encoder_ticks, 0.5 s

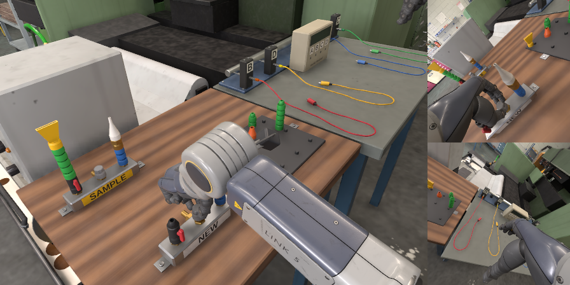R joints -55 81 52 106 -64 -101 -36, 493 -131 1160, 0 0 -100, 100 0 0, 96, tips 15 -12 123, 21 106 124, 4 106 125, -13 107 122, -28 104 102. L joints 79 59 -68 79 63 -65 -11, 518 480 949, 2 -3 -100, -100 0 -2, 13, tips 14 -30 124, 24 -56 125, 6 -60 125, -10 -43 56, -22 -42 51. Torso joints 620. Base. Camera 181 642 1369, 68 -42 -60, -56 -83 -5
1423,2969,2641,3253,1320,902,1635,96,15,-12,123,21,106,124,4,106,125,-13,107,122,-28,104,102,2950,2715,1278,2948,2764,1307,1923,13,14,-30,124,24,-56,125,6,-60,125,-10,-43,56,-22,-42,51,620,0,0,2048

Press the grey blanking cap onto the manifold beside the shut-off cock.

1422,2968,2642,3244,1320,906,1642,96,15,-12,123,21,106,124,4,106,125,-13,107,122,-28,104,102,2947,2681,1268,2918,2749,1345,1894,0,18,-50,118,22,-45,121,6,-51,121,-10,-43,56,-21,-41,51,619,0,0,2048
